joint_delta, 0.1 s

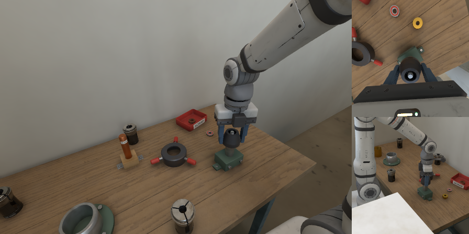R joints 5 -1 133 0 49 -163, 388 -28 108, -1 0 -100, -38 -93 0, 58. Torso joints 378. Base. Camera 67 271 468, 79 -28 -54, -38 -92 -7

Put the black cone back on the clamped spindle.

R500508507500484500490
